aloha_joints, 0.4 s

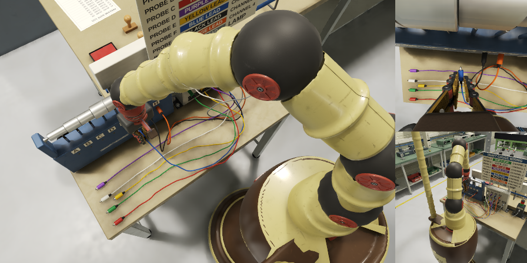R joints -29 17 35 90 0 37 21, 532 275 137, 3 2 -100, 13 -99 -1, 12. Torso joints 258. Camera 146 345 986, 32 -25 -92, -58 -81 2
[-0.499, 0.289, 0.603, 1.566, 0.004, 0.642, 0.371, 0.09, 0.258]

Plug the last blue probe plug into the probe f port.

[-0.466, 0.340, 0.594, 1.516, -0.030, 0.650, 0.472, 0.00, 0.258]
